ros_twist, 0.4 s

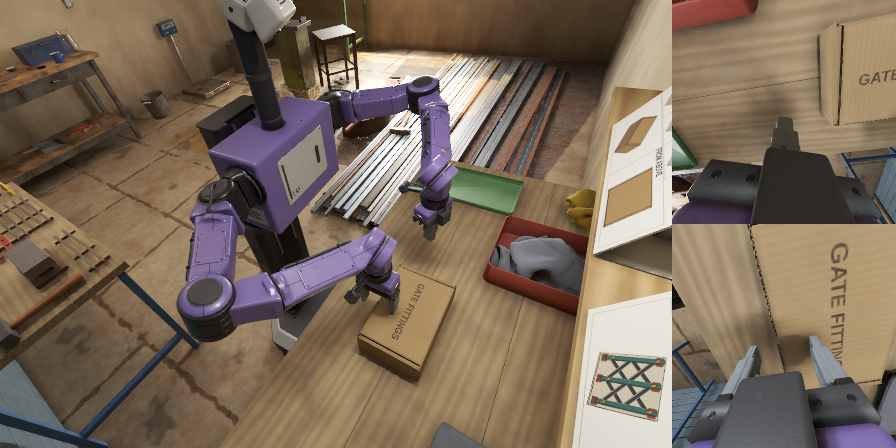R 442 -181 89, 1 -1 -100, 100 -2 1, 70. L 488 49 135, 0 0 -100, -37 -93 0, 0. Base. Camera 647 -555 815, -44 55 -71, 85 52 -13

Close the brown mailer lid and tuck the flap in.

right_twist: {linear: {x: -0.001, y: 0.000, z: -0.020}, angular: {x: 0.00, y: 0.00, z: 0.00}}
right_gripper: {position: 0.070}
left_twist: {linear: {x: 0.000, y: 0.000, z: 0.000}, angular: {x: 0.00, y: 0.00, z: 0.00}}
left_gripper: {position: 0.000}
cmd_vel: {linear: {x: 0.000, y: 0.000}, angular: {z: 0.000}}
